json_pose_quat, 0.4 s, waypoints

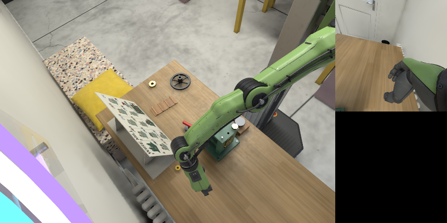R 48 -736 160, -5 25 -97, 91 -38 -15, 40, tips 15 19 124, 23 74 125, 6 74 126, -10 41 66. Base. Camera 179 -898 1071, -45 24 -86, 63 77 -11
{"arm": {"position": [0.048, -0.736, 0.160], "rotation": [0.120, -0.830, -0.543, -0.049], "gripper": 0.040, "thumb": [0.015, 0.019, 0.124], "index": [0.023, 0.074, 0.125], "middle": [0.006, 0.074, 0.126], "ring": [-0.010, 0.041, 0.066]}, "base": [0.000, 0.000, 0.000]}

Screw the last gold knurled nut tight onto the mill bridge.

{"arm": {"position": [-0.087, -0.767, 0.066], "rotation": [0.023, -0.910, -0.401, 0.101], "thumb": [0.015, 0.019, 0.125], "ring": [-0.010, 0.040, 0.065]}}
